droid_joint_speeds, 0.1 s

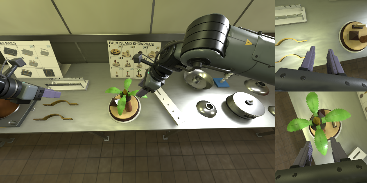R joints 120 32 -96 105 -63 27 -83, 479 -20 286, 10 44 -89, 98 -22 0, 48. L joints 152 74 -126 118 -79 14 -65, 467 377 284, 43 -15 -89, -32 -95 0, 32. Torso joints 553. Base. Camera 231 -1 634, 56 -1 -83, -2 -100 0

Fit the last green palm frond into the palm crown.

[0.21, 0.10, 0.03, 0.13, -0.33, -0.09, 0.47, 0.06, 0.00, 0.00, 0.00, 0.00, 0.00, 0.00, 0.00, 0.66, 0.000, 0.000, 0.000, 0.00]
